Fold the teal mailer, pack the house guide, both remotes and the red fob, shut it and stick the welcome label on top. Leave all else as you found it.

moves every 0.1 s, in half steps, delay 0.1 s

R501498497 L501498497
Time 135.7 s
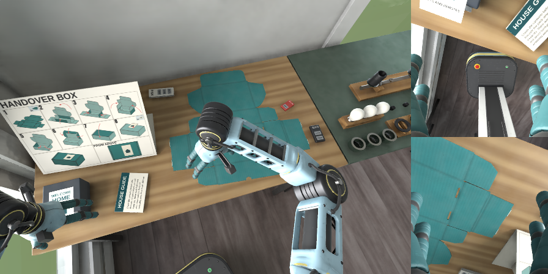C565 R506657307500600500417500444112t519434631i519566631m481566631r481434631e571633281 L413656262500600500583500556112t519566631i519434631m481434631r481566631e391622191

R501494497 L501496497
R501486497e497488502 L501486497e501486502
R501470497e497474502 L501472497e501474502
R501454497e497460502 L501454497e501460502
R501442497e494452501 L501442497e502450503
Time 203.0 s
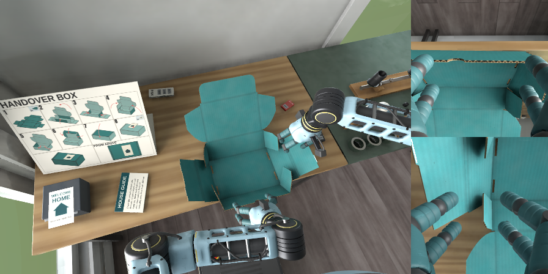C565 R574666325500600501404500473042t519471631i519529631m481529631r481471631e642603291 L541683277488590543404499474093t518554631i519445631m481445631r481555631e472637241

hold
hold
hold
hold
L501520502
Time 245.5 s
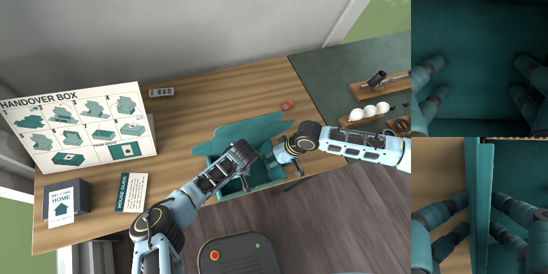C565 R566698318481598495407481470018t518483629i519517630m481516630r481483629e638614287 L529703308500600500405500470070t519543631i519457631m481457631r481543631e477629255

R512508504486500546500t500504499i500488496m500485494r500510496e537504473
R512514504487500543500t500501500i500491496m500488495r500506498e529508475
R509522504490502534500t500498501i500494498m500491497r500503500
R507524503493502523500t500497501i500495498m500492497r500500501 Lt500496501
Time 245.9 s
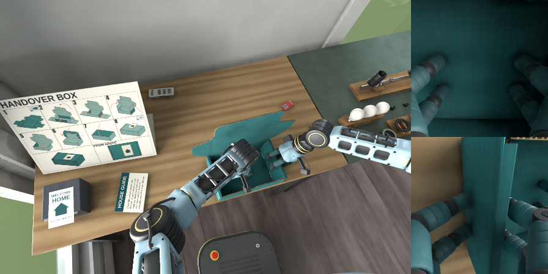C565 R567698318461591489413460472016t518485628i519517630m481516630r481485628e643614283 L529703308500600501405500470070t519544631i519457631m481457631r481543631e477629255

Rt500497501i500495498m500492497r500498502 Li500503501
R504518502i500495499m500492498r500498502
R504512502i500496499m500493498r500500501
Rr500501500 Lm500500499
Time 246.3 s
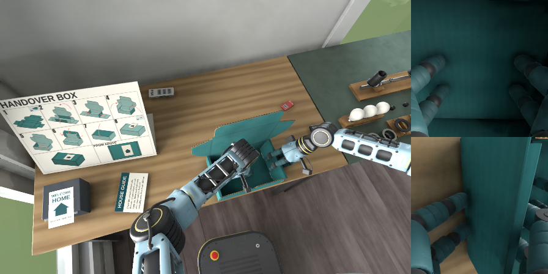C565 R567700318452587486417450474021t518482629i519519630m481518631r481483629e644616282 L529703308500600500405500470069t519543631i519457631m481457631r481543631e477629255

R504506502500500500500i500496499m500493498 Lm500500499
R504504502501500497500t500499500m500493498r500501499 Li500502500
R498498501504500483500i500496499
R494490499509500469500m500493498 Lt500497500
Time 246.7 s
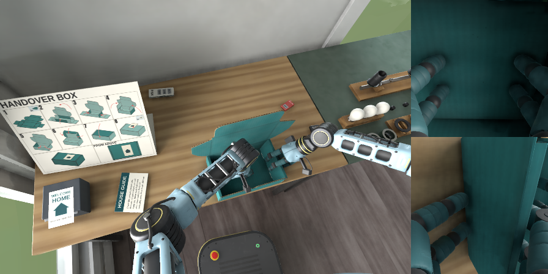C565 R567700319452587486417450474022t518482629i519520630m481519631r481483630e644616282 L529703308500600500405500470069t519543632i519457631m481457631r481543631e477629255

R492488498513500457500r500500501 Li500502501m500500501r500499500
R492488498514500458500r500500501
R494492499510500470500
Rt500502500i500496499m500494498r500503499 Lt500496500
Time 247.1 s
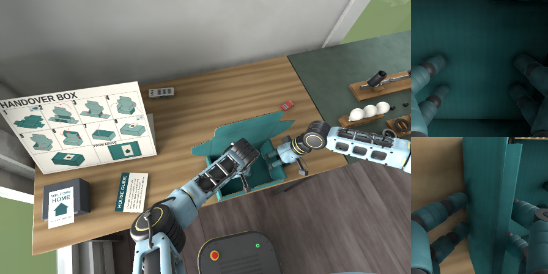C565 R567699318469595492410468471021t518481629i519518630m481517630r481482630e641614285 L529703308500600500405500470069t519543631i519458631m481457631r481543631e477629255

Rm500494499
hold
Rr500503499 Li500501501
L500500500
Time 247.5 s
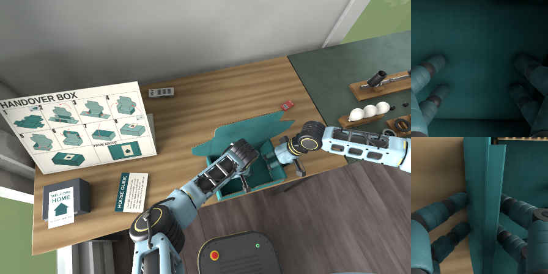C565 R566699318476597494408475471019t518482630i519517630m481516631r481482630e639614286 L529703308500600500405500470069t519543631i519457631m481457631r481543631e477629255

Rm500495498
R500500500
hold
Lt500501500
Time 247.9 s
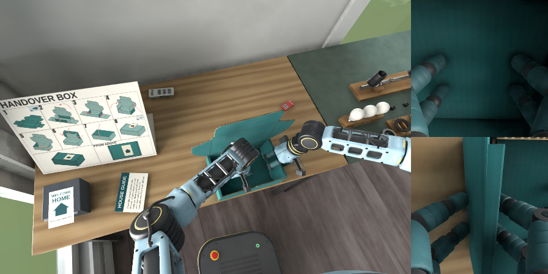C565 R567699319476597494408475471018t518482630i519517630m481515631r481482630e640614286 L529703308500600500405500470066t519540631i519458632m481457631r481543631e477630255

L498502497t500503500
R501502497496500509500 L498510497r500501500
R502502499495500522500 L497520495
R502500499497500514500 L497522495501500502500i500499500
R499498498504500491500 L496522493t500501500
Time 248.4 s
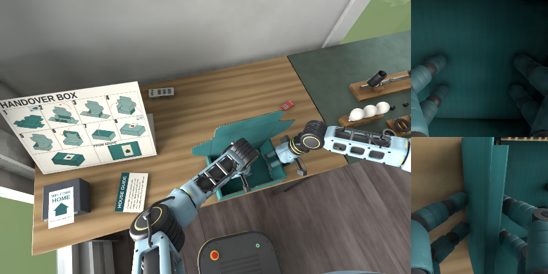C565 R567699318472596492409471471018t518482630i519516630m481515630r481482630e641614286 L530703308500600500405500470068t519542631i519458632m481457631r481543631e477629255

R494496499511500468500i500498500
R492494498514500454500 L494522494i500498500
R493494497513500459500
Li500498500
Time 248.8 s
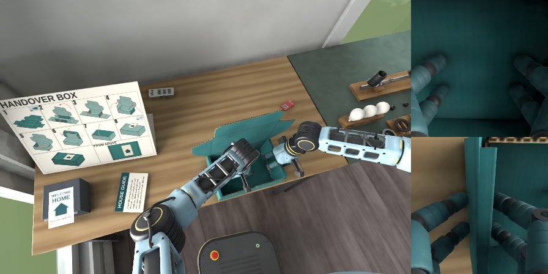C565 R566698318485599496406484470018t518482630i519516630m481515630r481482630e638613287 L530703308500600501405500470068t519543631i519458631m481457631r481543631e477629255

hold
R498498501502500496500 Li500497501
hold
hold
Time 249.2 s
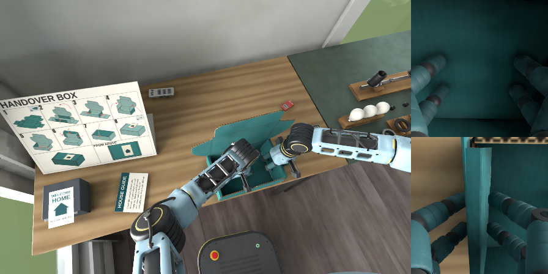C565 R566698318492600499405493470018t518482630i519516630m481515630r481482630e634613289 L530703308500600501405500470068t519543631i519458631m481457631r481543631e477630255

Rm500496499
R500500500t500505498i500493497m500490496r500510497 Lt500502501
R506500501499500503500t500514495i500479490m500477489r500523490 Li500496501
R509498504499500506500t500523489i500467480m500465478r500535479 Lm500501500
R511496503496500512500t500523488i500466478m500464475r500536477
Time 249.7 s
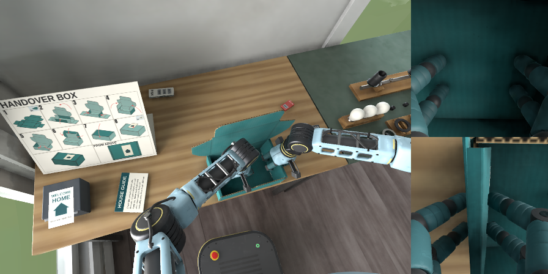C565 R567698318492600499405492470011t518485629i519513629m481512629r481485629e634613289 L530703308500600500405500470068t519543631i519458631m481457631r481543631e477629255

R506492501494500518500t500521489i500472482m500469479r500534478 Li500495500
R506490501494500520500
R504490502495500519500i500471481m500469478
R501492502498500508500i500470479m500467476 Li500494500
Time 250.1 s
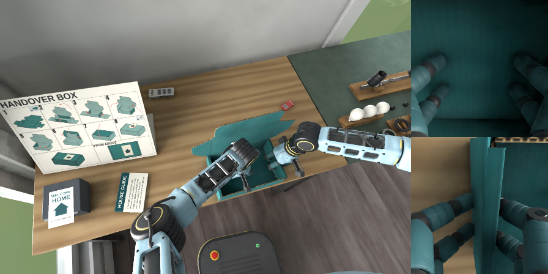C565 R568698318483599496406483470003t518490627i519509628m481508629r481489628e638613288 L530703308500600500405500470068t519543631i519458631m481457631r481543631e477629255

R498492501501500494500t500519490
R497494499506500480500
R496496500509500469500
R494498499512500462500 Lt500503500
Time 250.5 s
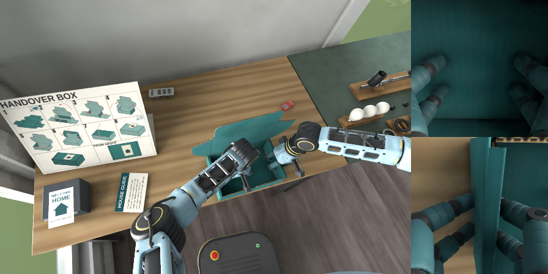C565 R568698318487599498406487470003t518490628i519509628m481508629r481489629e638613288 L530703308500600500405500470068t519542631i519458631m481457631r481543631e477629255

R494500499514500461500 Li500493500
R496500500513500464500
R496502500510500470500
R498500501i500472481m500469477r500534476
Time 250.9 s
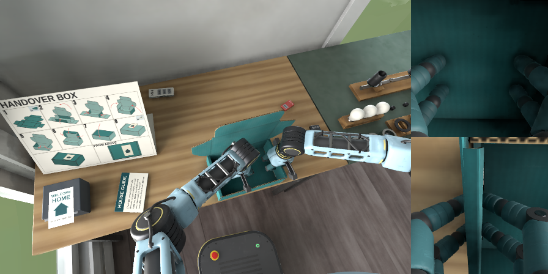C565 R567699318507600504405508470003t518489628i519508627m481507628r481488629e630614291 L530703308500600500405500470068t519542631i519458631m481456631r481543631e478629255

hold
R501500502 Li500493501r500501501
Rt500521488i500473482m500470479 Li500492501
Lt499504501
Ri500474483r500534477 Lr500502500
R501502502499500506500t500515493i500481490m500478487r500527484 Li500492500
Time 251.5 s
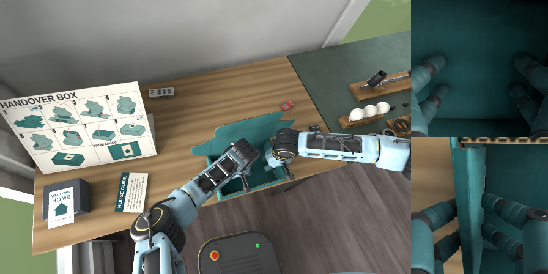C565 R567699318512599506406514470003t518489628i519507627m481507628r481488629e626614292 L530703308500600500405500470069t519543631i519458631m481457631r481542631e477629255

R504502502495500515500t500510495i500488494m500484492r500520489e522492498 Lt500504500r500502500
R504506502491500527500t500507497i500493497m500489495r500516492 Lm500499500
R507508503488500538500t500505498i500496499m500492497r500512494
R507510503485500544500t500503499i500498500m500494498r500510496
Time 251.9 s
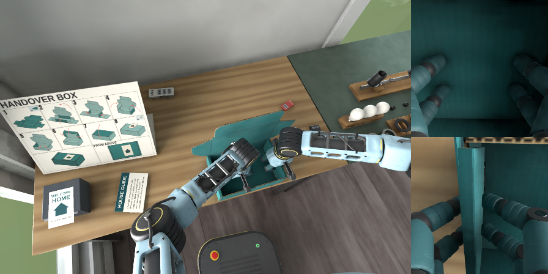C565 R567699318508600505405509470004t518488629i519508627m481507628r481488630e629613291 L529703308500600500405500470069t518543631i519458631m481457631r481543631e478629255

R507512503484500547500i500499501m500496499r500508497 Li500491500r500502500
R507514503485500549500t500501500i500499500r500506498
R506516501485500549500r500505498 Lt500504500
R506514501486502546500t500500501m500495498r500504498
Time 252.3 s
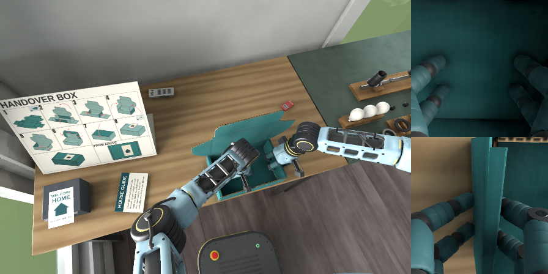C565 R568699319482598496406482470006t518489628i519511629m481510630r481489629e638613287 L530703308500600500405500470069t518543631i519458631m481457631r481543631e477629255

R504512502487502543500r500503499
R504512502490500537500r500502500
R503512501492500529500i500497499r500501501
R501510502494500520500 Li500490499
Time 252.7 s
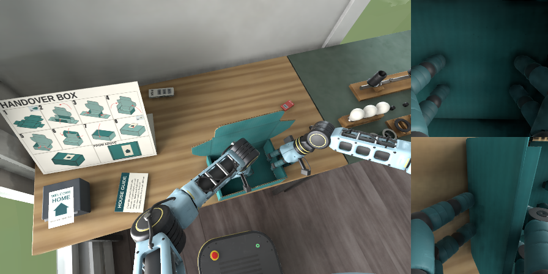C565 R568700319460591489413458473008t518488629i519512629m481511630r481489628e643615283 L530703308500600500405500470069t518543631i519458631m481457631r481543631e477629255

Rt500500499m500494498
Rr500501500
Lt501504500i500497500
Li500505500
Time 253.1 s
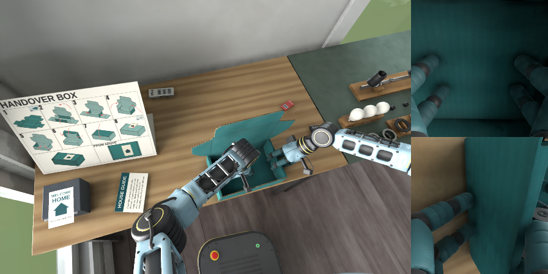C565 R568700319453587487417451473010t518487629i519513630m481512630r481488629e644616282 L530703308499600500405500470078t518544631i519450631m481458631r481544631e478629255

Li500507501m500498501
R500502500i500498499m500496499r500501500 L494514494t501513500i500498500m500488500r500511500
R500490500i500499500m500499500r500501500 L497488495t501528498i500482500m500472499r500525499
R500470500501500497500t500498500i500502500m500502500r500499500 L502454496t501532496i500477499m500470498r500529497
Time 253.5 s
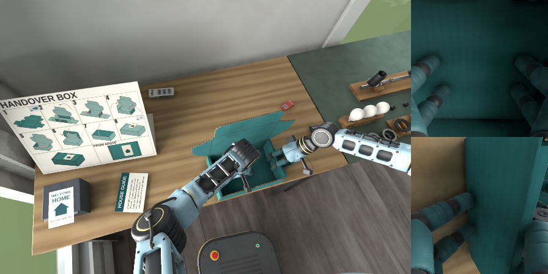C565 R568700319453587487417451473010t518487629i519513630m481512630r481488629e644616282 L530703308499600501405500470077t519545631i519452631m481458631r481545631e478630255

R496442498505500481500t500496500i500504500m500504500r500496500 L515412502t500517498i500482499m500468494r500517499
R497414495509500461500t500493501i500508501m500509500r500493501 L521376504t499505499i500495500m500491498r500503500
R496392493517500440500t500480502i500522500m500523499r500479502e483442548 L513362499500502500500t499499500i500502500m500503501r500496501
R506388499520502429500t500474502i500527501m500528500r500473502e468440555 L489372490500504500500t499496501m500508503
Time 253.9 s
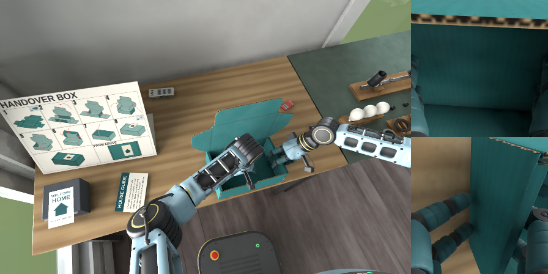C565 R568694319460591488413458473018t518483629i519518630m481517631r481484629e646612283 L531692309500600501405500470112t519572630i519430630m481425628r481570630e475628256

R539404518521504435500i500522500m500522500r500477501e479444543 L439410477500508500500t500496501i500502500m500506502
R579432534516508450500t500488500i500512500 L393452463498512501500t500496501
R614464545510510470500r500493500 L362480451498514501500
R635486551505510485500 L349494445498514501500
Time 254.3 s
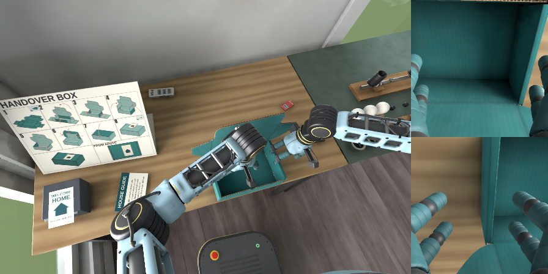C565 R574678321493600499404493472068t518458631i519542631m481542631r481459631e644603290 L525676306500600501404501473112t519567631i519434631m481433631r481566631e467624256

R646500554503510493500t500499500 L347498441498514501500
R648506554503510498500 L345500442498516501500
R648508554503510498500 L343500444498516501500
R643506553504510500500 L342500445498516501500
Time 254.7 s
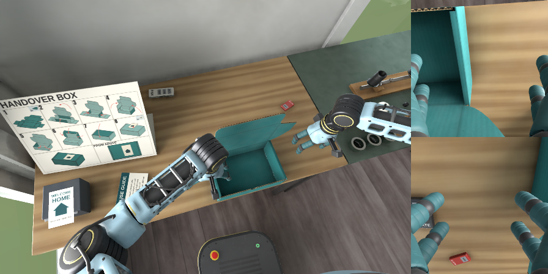C565 R596677330499600502403499477071t518456631i519544631m481544631r481456631e654599284 L502676298500600501402501481112t519566631i519434631m481434631r481566631e448620242

R628506548 L342500445499516503500
R605504537502508499500 L343500444499514503500
R568502524 L345498442499514503500
L345498442498514501500
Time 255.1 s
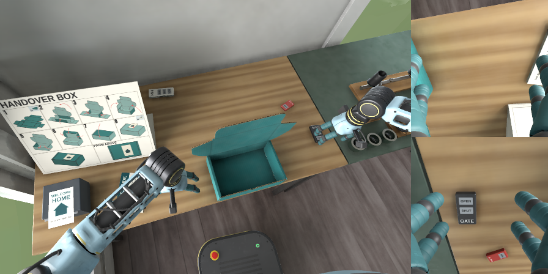C565 R617678338499600503402499481071t518456631i519544631m481544631r481456631e660596279 L477676289500600501401500490112t519566631i519434631m481434631r481566631e434609226

L346498444500516500500
R502500499502500499500 L350500447500514500500
L365498452501514502500
L392498461499510503500
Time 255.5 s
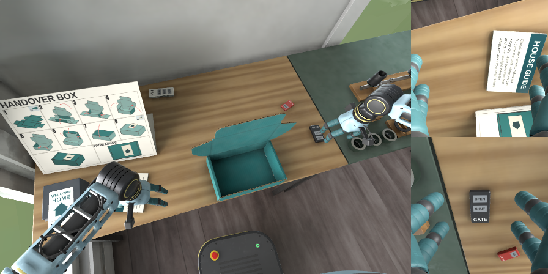C565 R621678340499600503401500483071t518456631i519544631m481544631r481456631e661596278 L452676280501600500400501498112t519566631i519434631m481434631r481566631e427594212

L432498474
L466498486
hold
hold
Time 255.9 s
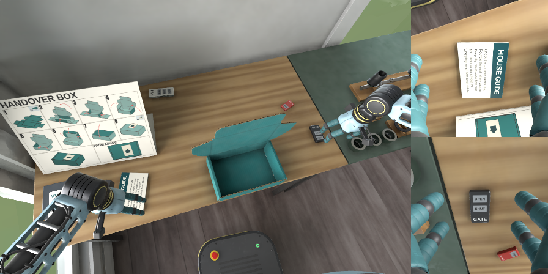C565 R621678340500600503401500483071t518456631i519544631m481544631r481456631e661596278 L438676275500600500400500502112t519566631i519434631m481434631r481566631e426587207

hold
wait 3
R502498496 L501502497
hold
hold
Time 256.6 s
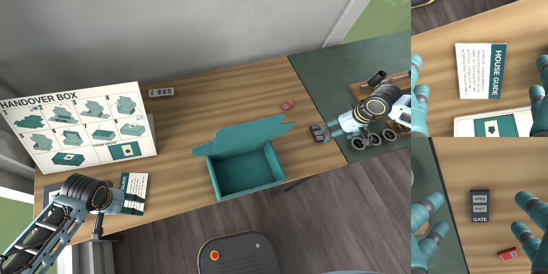C565 R621678340500600503401500483071t518456631i519544631m481544631r481456631e661596278 L438676275499600500400499502112t519566631i519434631m481434631r481566631e426587207

R501500497
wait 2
L501522521t500499500i500502501m500502501r500498501
L501546544t500492502i500514504m500513504r500486504
L501570567t500498500i500503500m500503500r500497500
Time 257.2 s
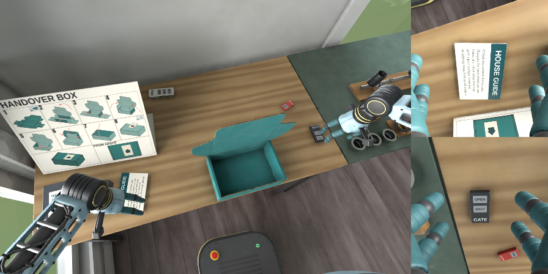C565 R621678340500600503401500483071t518456631i519544631m481544631r481456631e661596278 L438676276499600500400499502112t519566631i519434631m481434631r481566631e426588208

L499584575t500490503i500516504m500516504r500484504e526590573
L502594572t500502499i500496498m500496498r500504498
L502596557503498501500t500492501i500511502m500511502r500489502
L503590536t500505498i500494498m500493498r500506498
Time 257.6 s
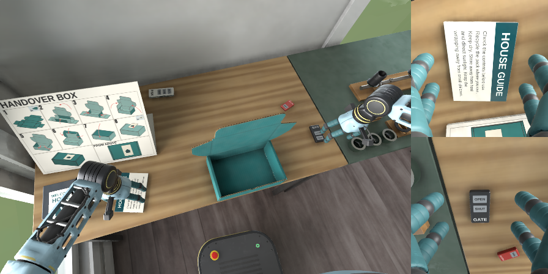C565 R621678340500600503401500483071t518456631i519544631m481544631r481456631e661596278 L437691288500600499400500502100t519559633i519443634m481443634r481556634e429601218

L502576518i500493498m500494498r500507498
L500552504i500491497m500491497
L500528500501500502500
hold
